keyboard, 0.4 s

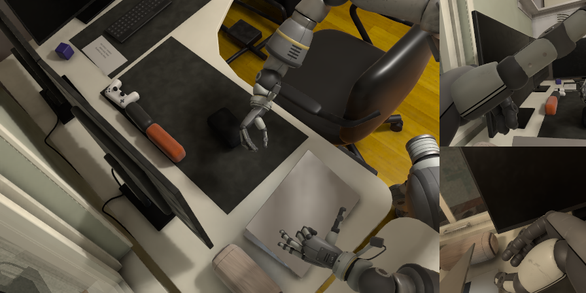R -85 1078 633, 26 46 -85, -93 -11 -34, 15, tips 13 23 105, 17 50 106, 4 51 105, -10 51 102, -23 55 92. L 23 1014 358, -30 60 74, 84 54 -10, 0, tips 104 -16 34, 16 -26 80, 4 -29 81, -11 -93 101, -30 -101 75. Camera 1252, -16 85 51, 98 18 0

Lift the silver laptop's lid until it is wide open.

R> d13 f40 s14 k1 q14 j5 x15 thumb 0 6 0 index 0 -5 0 middle 0 -6 0 ring 0 -6 0 little 0 -6 0 L> a38 f37 w78 k12 e5 j8
